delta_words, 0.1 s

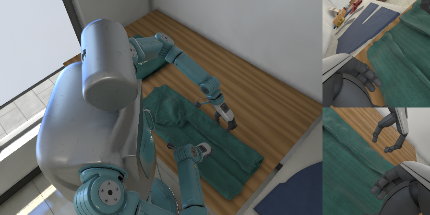R 112 1028 476, -1 100 0, 78 0 62, 40, tips 15 19 125, 21 74 125, 4 74 125. L 236 1035 646, 2 100 -1, -74 2 67, 38, tips 16 -22 124, 21 -74 125, 4 -76 125. Base. Camera 1888, -4 80 59, 100 6 0

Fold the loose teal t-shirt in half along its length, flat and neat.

R right 22 up 2 near 18 cw 7 close 1t500500500i500500500m500500500 L right 14 up 1 near 17 ccw 1 close 2t499503500i500501500m500501500 B500500500
